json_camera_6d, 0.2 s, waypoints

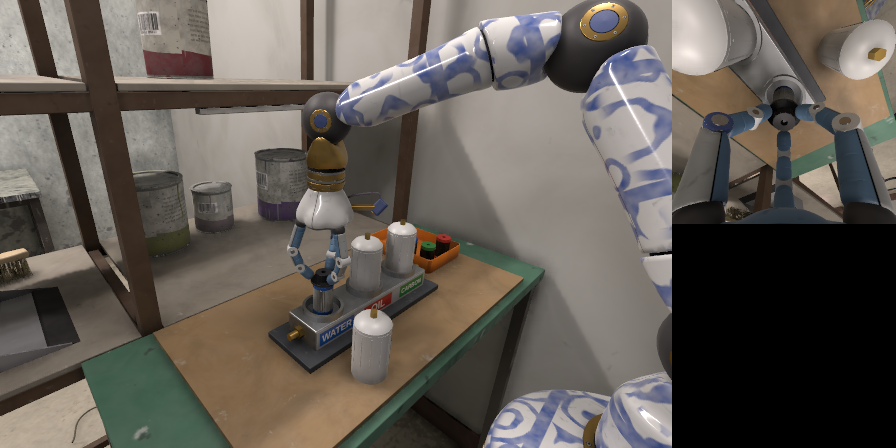R -21 80 615, -4 93 38, -39 33 -86, 32, tips 0 -25 147, 21 12 146, -21 12 147. Base. Camera 460, 3 -92 -38
{"arm": {"position": [-0.021, 0.080, 0.615], "rotation": [0.918, 0.178, -0.353, -0.394, 0.333, -0.857], "gripper": 0.032, "thumb": [0.000, -0.025, 0.147], "index": [0.021, 0.012, 0.146], "middle": [-0.021, 0.012, 0.147]}, "base": [0.000, 0.000, 0.000]}

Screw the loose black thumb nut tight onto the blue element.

{"arm": {"position": [-0.021, 0.080, 0.615], "rotation": [0.974, -0.057, 0.220, 0.225, 0.372, -0.900], "gripper": 0.032, "thumb": [0.000, -0.025, 0.147], "index": [0.020, 0.012, 0.146], "middle": [-0.021, 0.012, 0.147]}, "base": [0.000, 0.000, 0.000]}
